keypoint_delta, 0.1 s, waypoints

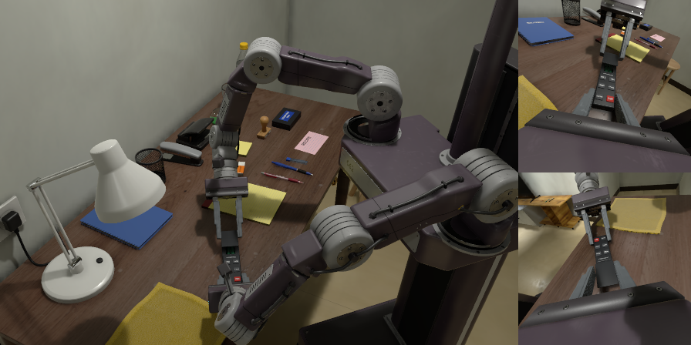R -71 868 872, 8 63 -77, -99 0 -10, 42. L -57 900 746, -8 54 84, 99 0 10, 43. Camera 918, 0 61 79, 100 -1 0

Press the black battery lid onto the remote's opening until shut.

R501505491495499500504499501 L501500499492500500504500501
